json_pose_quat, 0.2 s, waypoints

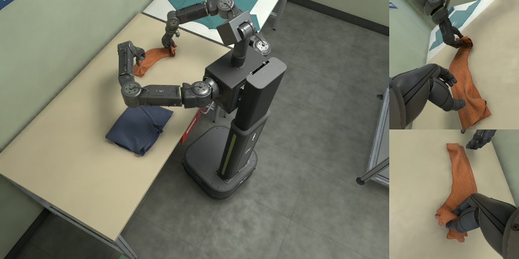R 552 -31 863, -23 -35 -91, 48 77 -42, 1, tips 13 29 105, 18 42 105, 6 43 105, -11 39 103, -23 40 92. L 564 193 897, 0 0 -100, -44 90 0, 39, tips 13 -13 104, 17 -65 105, 4 -65 105, -11 -66 102, -23 -68 92. Base. Camera -481 847 2158, 35 -39 -86, -69 -72 5
{"right": {"position": [0.552, -0.031, 0.863], "rotation": [0.063, -0.270, -0.939, 0.205], "gripper": 0.001, "thumb": [0.013, 0.029, 0.105], "index": [0.018, 0.042, 0.105], "middle": [0.006, 0.043, 0.105], "ring": [-0.011, 0.039, 0.103], "little": [-0.023, 0.040, 0.092]}, "left": {"position": [0.564, 0.193, 0.897], "rotation": [0.001, -0.223, 0.975, -0.001], "gripper": 0.039, "thumb": [0.013, -0.013, 0.104], "index": [0.017, -0.065, 0.105], "middle": [0.004, -0.065, 0.105], "ring": [-0.011, -0.066, 0.102], "little": [-0.023, -0.068, 0.092]}, "base": [0.000, 0.000, 0.000]}

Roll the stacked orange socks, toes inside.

{"right": {"position": [0.561, -0.017, 0.858], "rotation": [0.078, -0.265, -0.922, 0.270], "gripper": 0.000, "thumb": [0.017, 0.067, 0.085], "index": [0.015, 0.022, 0.095], "middle": [0.004, 0.034, 0.100], "ring": [-0.011, 0.039, 0.102]}, "left": {"ring": [-0.011, -0.065, 0.102]}}
